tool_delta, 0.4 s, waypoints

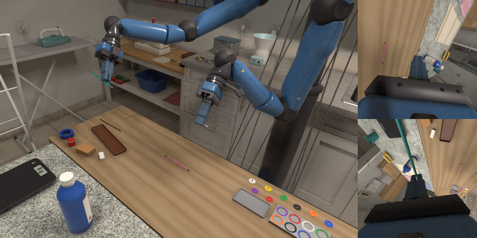R -259 361 834, -4 69 -73, 63 58 52, 4. L 85 425 655, -35 75 -56, -39 -66 -64, 0. Camera 1517, 2 54 84, 100 -4 0

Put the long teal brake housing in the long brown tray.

R502500506500500499496 L556400598510513511501
